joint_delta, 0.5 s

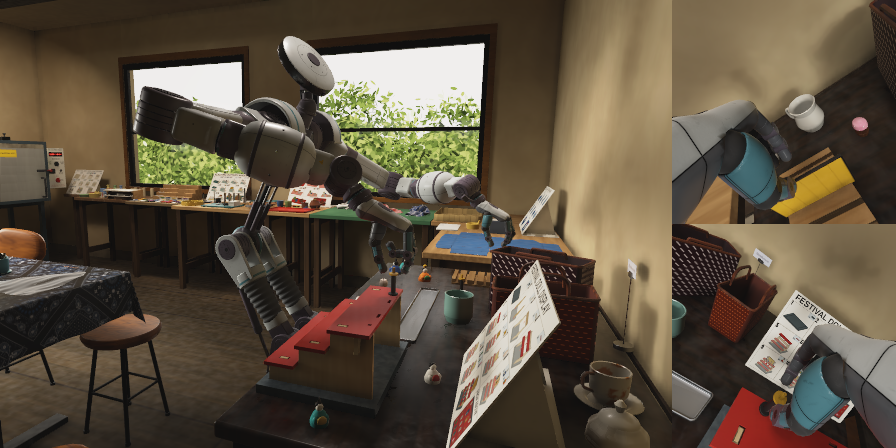R joints 79 95 -73 121 54 -39 44, 580 -513 235, 6 -1 -100, 100 0 6, 18, tips 21 31 153, 23 85 155, 9 54 92. L joints 72 49 -54 98 37 -63 44, 819 279 168, 7 -1 -100, -100 1 -7, 24, tips 21 -36 153, 30 -80 155, 6 -81 154. Torso joints 468. Base. Camera 802 -1536 496, -34 93 -15, 94 34 1

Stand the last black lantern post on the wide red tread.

R518423561566465351583501t500500500i500500500m500500500 L500500500501500500500501t500500500i500500500
